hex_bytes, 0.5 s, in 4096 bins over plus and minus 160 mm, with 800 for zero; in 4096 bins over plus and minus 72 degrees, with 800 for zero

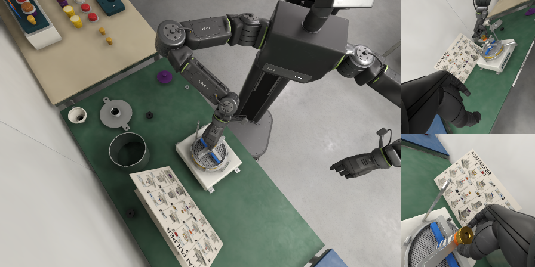R 113 864 290, 1 100 1, -51 1 -86, 16, tips 11 19 104, 12 59 105, 5 37 53, -8 34 49, -18 34 43. L 537 742 175, 0 100 0, 97 0 22, 22, tips 12 -15 104, 12 -63 105, 5 -36 62, -8 -34 55, -18 -33 50. Base. Camera 1844, 7 93 36, 100 -7 0

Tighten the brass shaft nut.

8017F87FE7F780281AFD180080080080080080080080080080180C7EC7FC80E7ED7FE804801800800800B8C800800800800800800800800800800800800800800800800800800
